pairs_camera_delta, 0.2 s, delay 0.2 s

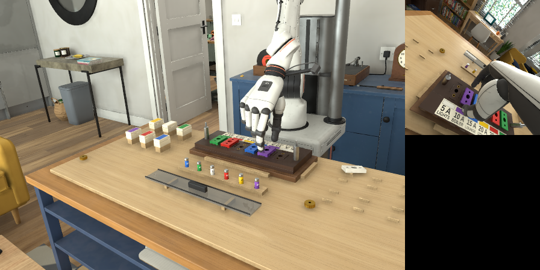R 200 17 1066, 7 92 37, -62 33 -71, 39, tips 21 24 177, 21 109 178, 9 61 104, -14 58 91, -31 56 84. Base. Camera 1358, -7 -93 -37

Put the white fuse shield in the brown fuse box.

position x=-2 y=-20 z=-8 rotation rx=+0.1 ry=+0.0 rz=-0.1 thumb thumb_x=+0 thumb_y=-1 thumb_z=+0 index index_x=+0 index_y=-1 index_z=+0 middle middle_x=+0 middle_y=+0 middle_z=+2 ring ring_x=+0 ring_y=+0 ring_z=+2 little little_x=+0 little_y=+0 little_z=+1 | base forward=+0 left=+0 turn_left=+0.0
